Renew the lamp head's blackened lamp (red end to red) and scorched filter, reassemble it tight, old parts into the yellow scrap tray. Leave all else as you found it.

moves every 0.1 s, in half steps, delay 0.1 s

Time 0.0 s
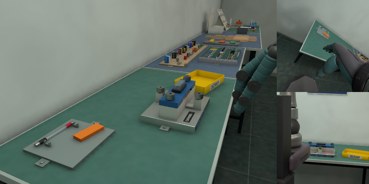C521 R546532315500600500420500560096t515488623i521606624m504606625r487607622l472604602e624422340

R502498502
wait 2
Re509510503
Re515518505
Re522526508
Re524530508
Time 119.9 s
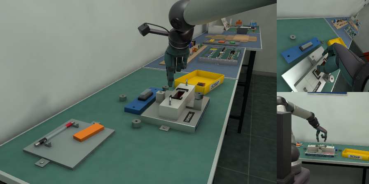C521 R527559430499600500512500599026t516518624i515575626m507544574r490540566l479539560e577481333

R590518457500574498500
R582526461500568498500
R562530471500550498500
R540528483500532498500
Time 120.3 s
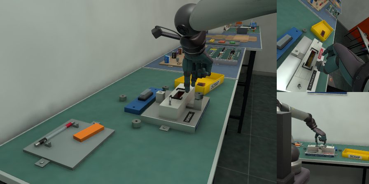C521 R544562421499600501558500582026t516518624i515575626m507544574r490540566l479539560e574485324

R521518492
hold
R504502499
hold
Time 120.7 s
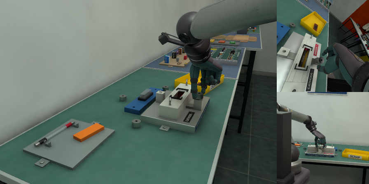C521 R547566420500600500565500576026t516518624i515575626m507544574r490540566l479539560e573487323

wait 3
R502500502
hold
hold
R502504502t499505500i500493500
R504508501
R504508501t499505500i500493500
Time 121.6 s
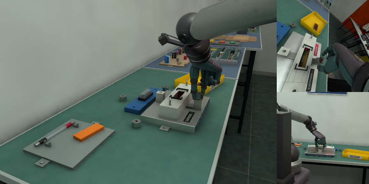C521 R547566420500600500565500576020t515522624i515571626m507544574r490540566l479539560e573487323

Rt500505500i500493500
Rt500504500i500493500
R502500500t500505500i500493500
Rt500505500i501492500
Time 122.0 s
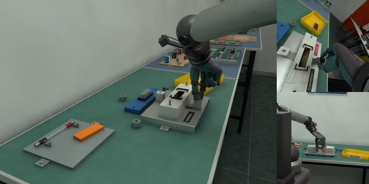C521 R547567420500600500565500576012t515526625i515564626m507544574r490540566l479539560e573487323

Rt500501500i500496499
Rt501506498i502491497m500500499r500500499l500500499
Rt501511497i502486495m500500497r500500497l500500497
Rt501515496i503483494l501500497
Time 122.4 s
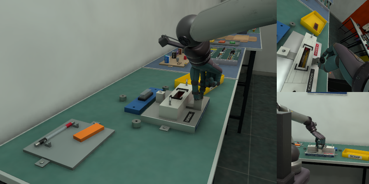C521 R547567420500600500565500576011t515527624i515563626m507544574r490540566l479539559e573487323

Rm500500497r500500497
Rm500500497r500500497l501501497
R502498500498494500500t501516495i503481493m500500497
R502498500498460500500t502521493i504477491m500500497r500500497
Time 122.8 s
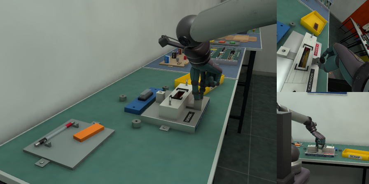C521 R547567420500600500565500576010t515528624i515562626m507544570r490540562l479539556e572487323

R502498500500422500500i504476491m500500497r500501497l500500498
R502498500500392502500t502521493i504476490m500500497l500500498
R502498500500388502500m500500497r500501497l500500498
R502498498500420500500m500500497l500501498
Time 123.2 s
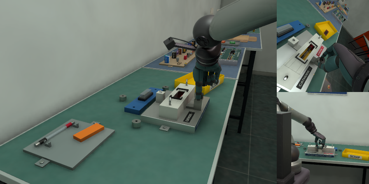C521 R547567420500600500516500599009t515529624i515562626m507544566r490541558l479540553e587475325

R502498498502458500500m500500497r500501498
hold
hold
Rm500501499r499501499l500501499
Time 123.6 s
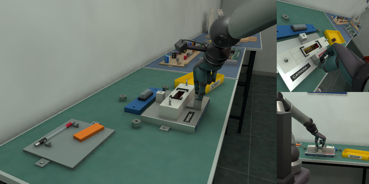C521 R547567420500600500498500600009t515529624i515562626m507544563r490542557l478541551e593472327

R504498499498494500500
R504500499498462500500
R504500499498428500500
R504500499498414500500
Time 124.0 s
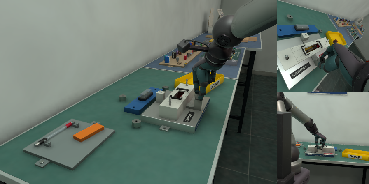C521 R547567420501600500479500598010t515529624i515562626m507545562r490542556l478542551e599468333

R504498499500422502500e585466578
R504498499500432502500
R504498499500438500500e550488554
R504498499500440500500
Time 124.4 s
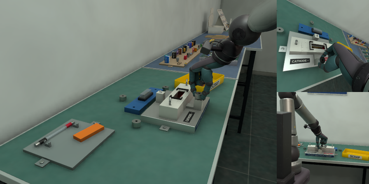C521 R547567420500600500439501579010t516529624i515562626m507545562r490542556l478542551e612463346

R504500499500440500500
R506498499500442502500
R504498499500442502500
R504498499498456502500
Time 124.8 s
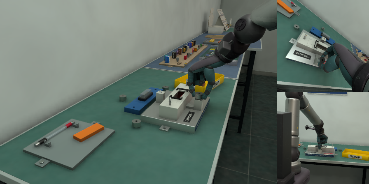C521 R547567420501600501415500553010t516529624i515562626m507545562r490542556l478542551e618463353

hold
hold
hold
hold
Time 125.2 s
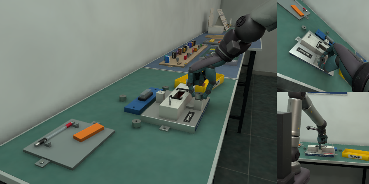C521 R547567420500600500410500544010t516529624i515562626m507545562r490542556l478542551e618463356

R504494499t500513496i502485495
R504488499t500502499i500497499
R504488501500500500500t500498500i500502500
Rt500496500i500503500
Rt500492500i500508499m500500502r500499502l500499501
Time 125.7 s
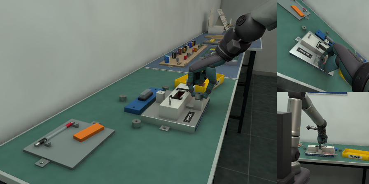C521 R547566420500600500410500544012t516527624i515565626m507545562r490542556l478542551e619463355

Rt499483500i500518499m500499506r501497503
Rt499488500i500515499r500499506l501498505
Ri500509500m499500506r500499504l501499504
Rt500499500i500501500m499500506r500500503l501498504
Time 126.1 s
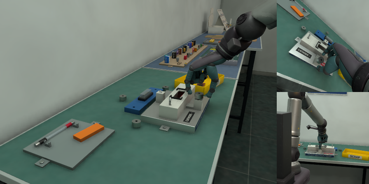C521 R547566420500600500410500544034t515513624i515581625m507544568r490540560l478540554e619463355

Rr500501504l500499505
Rm500499504r500500504
R508500499
R537504503r500500502
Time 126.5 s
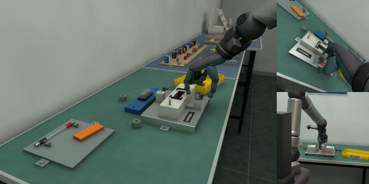C521 R547566420500600500410500544034t515513624i515581625m506544574r490540565l478539559e619463355

R562506507r500500501
R546506498
R507502481
R489500461
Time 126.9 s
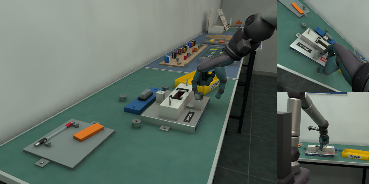C521 R555567421500600500410500544034t515513624i515581625m506543574r490540566l478539560e622462354

R497500450
R521500447i502495500l501500500
R537500459i503488501
R545500488i503481501
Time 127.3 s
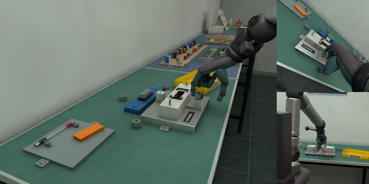C521 R553567414500600500410499544040t515513624i513594624m506543574r490540566l478539560e624462350

R538500520i500479500
R514500546i500488499
R492502554i499501500
R476500545i499506500
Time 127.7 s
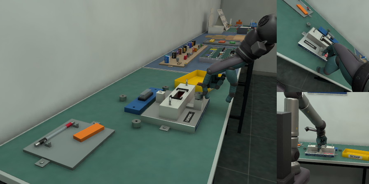C521 R559567415500600500410500544030t515513624i516574625m506543574r490540566l479539560e626461349

R469500530i498511501
R466500502i499512501
R474500478
R489498459i500501500
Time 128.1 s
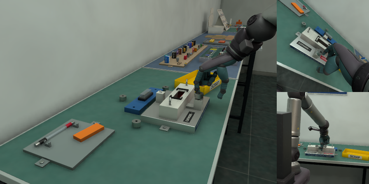C521 R554567420500600500410500544034t515513624i515582625m506543574r490540566l479539560e621462354

R505498450i500498500
R522500453i501494500
R536500465i502489500
R541500493i502483500
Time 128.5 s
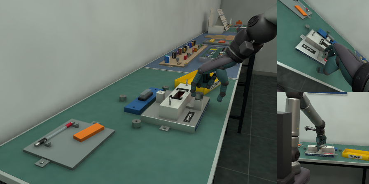C521 R554567413500600500410500544040t515513624i515593625m506543574r490540566l479539560e625461349

R538498520i500482500
R518498545i499488499
R500500555i498495500
R480500548i498500500
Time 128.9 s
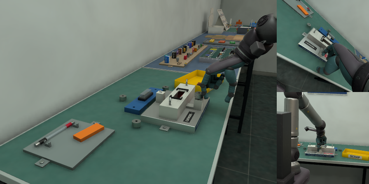C521 R559567414500600500410500543030t515513624i517573625m506543574r490540566l479539560e626461349

R472502534i498506501e465506522
R469502506i498509501
R474500480i499511501
R489498459i500508500
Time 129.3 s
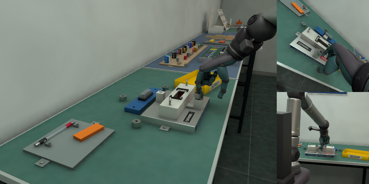C521 R555567421500600500410500544030t515513624i515574625m506543574r490540566l479539560e621462353

R503498447i501506500
R519500448
R536500463i503491501
R541500491i503485501
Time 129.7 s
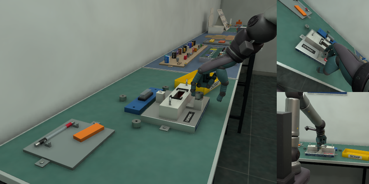C521 R554567413500600500410500544041t515513624i514595624m506543574r490540566l479539560e625461349

R538500520i501481501
R518498545i499485500
R500500557i499492499
R481502552i498499500
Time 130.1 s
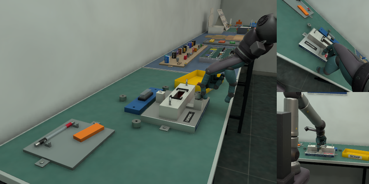C521 R558566415500600500410500543029t515513624i517571625m506543574r490540566l479539560e624462350

R472502536i497506500
R469502506i497511501
R474500478i498512501
R489498459i499509501
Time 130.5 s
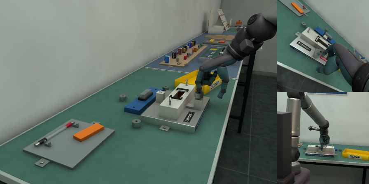C521 R555567421500600500410500544030t515513624i515573625m506543574r490540566l479539560e621462353

R503498449i501506500
R521500449i502499500
R536500463i503492500
R541500491i503485501
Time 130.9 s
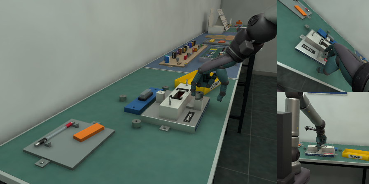C521 R554566413500600500410500544041t515513624i514595624m506543574r490540566l479539560e625461348

R538500520i500481501
R518498545i499484500
R500498557i499492500
R481502552i498499500
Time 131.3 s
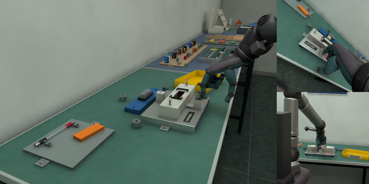C521 R558566415499600500410500543029t515513624i517571625m506543574r490540566l479539560e624462350

R472502536i497506500
R469502506i497510501
R472500479i498511501
R484500456i499509500
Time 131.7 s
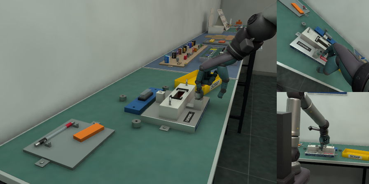C521 R554566421500600500410500544030t515513624i514575625m506543574r490540566l479539560e621462353

R488498447i501506500
R480496479
R468494524i503494501
R471494542i502494500
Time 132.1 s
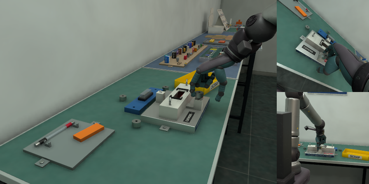C521 R550566415500600500410500544035t515513624i514585625m506543574r490540566l479539560e620462352

R485498529
Ri500498500
hold
hold
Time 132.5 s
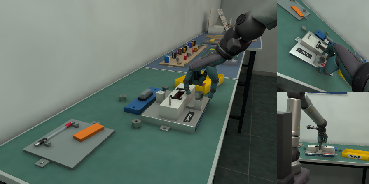C521 R547566420500600500410500544033t515513624i515581625m506543574r490540566l479539560e618463354

hold
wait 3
R526502473
R548504451
R559502447
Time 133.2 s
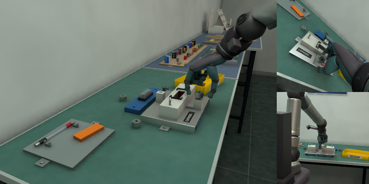C521 R549566418500600500410500544033t515513624i515580625m506543574r490540566l479539560e621462352

R554500464
R546502494i500490500
R536502522i499488500
R516500546i498492499
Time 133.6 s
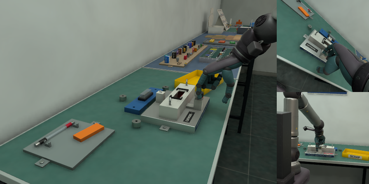C521 R557566412500600500410500543034t515513624i517581626m506543574r490540566l479539560e626461348

R498500557
R479502553i497502500
R468504534i498507501
R466502504i498509501
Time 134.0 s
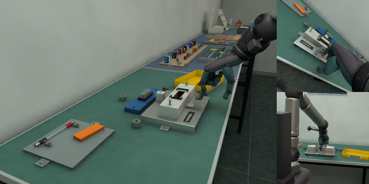C521 R557566420500600500410500544029t515513624i515573625m506543574r490540566l479539560e622462353

R472500481i499506500
R484498458i501503500
R489498449
R478496482
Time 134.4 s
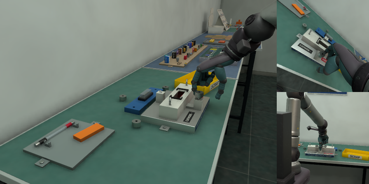C521 R553566418500600500410500544035t515513624i513584625m506543574r490540566l479539560e621462352

R468494524i503492500
R471494542i502492500
Ri500498500
hold
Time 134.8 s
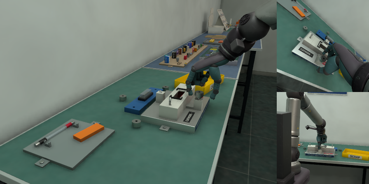C521 R547566419500600500410500544033t515513624i516579625m506543574r490540566l479539560e618463354

R502498500i499501500
hold
Ri500501500
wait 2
R502500500500520500500t500511500i500489500
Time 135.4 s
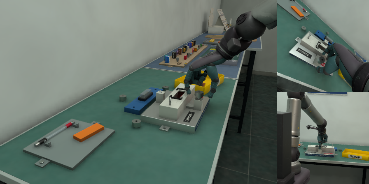C521 R547566420500600500410500544033t515513624i515580625m506543574r490540566l479539560e618463354

R502502500500542500500t500505500i500495500
R502502498500558500500
R502500500500560500500t500503500i500495500
R500498500500560500500i500496500
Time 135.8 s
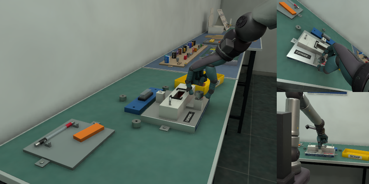C521 R547566420500600500420501560024t515519624i515574625m506543574r490540566l479539560e617463351

R500498500500560500500i500495500
R500498500500560500500t500501500i500499500
R502498500502564500500t501508498i501491498m500500499r500500499l500500499
R502498502502580500500t500504499i500496499m500501500r500500499l500501500
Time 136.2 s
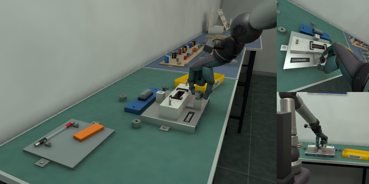C521 R547566420500600499451501587019t515522624i515570625m506543574r490540566l479539560e607465339

R500498500502600500500t500511498i501489498m500500498r500500498l500501498e390554406
R500496500502614500500t500500501i500500501m500500501r500500501l500500501
R500496500502620502500t502508498i501492498m500500498r500500499l500500499
R500498500502622502500t504514496i502487496m500500497r500500497l500500497
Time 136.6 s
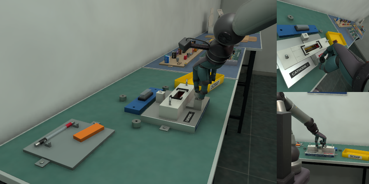C521 R547566420501600499499501600012t514527624i516565625m506543573r490540565l479539558e593472327

R500500500500616500500t501509498i501492498r500500497l501500497
R500500500498580500500t501507499i500494499m500500497r500500497l501501497
R500500500498542500500t502504500i500496500m500500497r500500497l501501498
Rt503502500i500498500m500500497l500500498
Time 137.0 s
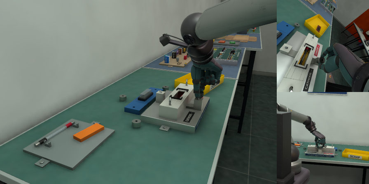C521 R547566420500600501561499579010t513529623i516564625m506543570r490540562l479539556e574487322

Rt503501500i500499500m500500497r500501498l500500498
Rt502500500i500500499m500500499l500500499
Rm500500501r500501501l500500501
Rt501499500m500500503r500500502l500500502
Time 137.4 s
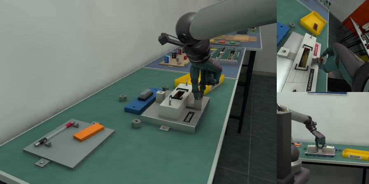C521 R547566420500600500566500575011t515528624i516565625m506544567r490541560l479540554e572488323

Rt500503499i500496499
Rt500506499i500493499m500501499r500501499l500500499
Rt500507499m500500497r500500497l501501498
Ri501493499
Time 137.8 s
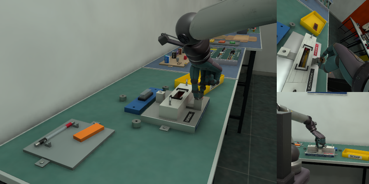C521 R547566420500600500566500575010t515529624i515564625m507544567r490541560l478540554e572488323

Rt501507498i501492498m500500497r500501497l500501498
Rl500501498
R504500501500478500500m500501498
R504496501500438500500i501492498m500501498r499501498
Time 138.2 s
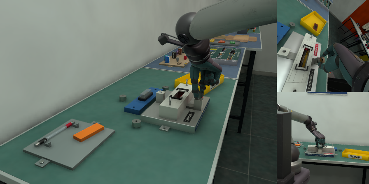C521 R547566420500600500564500577010t515529624i515564625m507544564r490542557l478542552e573487323

R504494501500404500500
R502492500500386500500
R502494500500380500500t499510498i501491498l500500499
R502496500498380502500t499512497i502489497
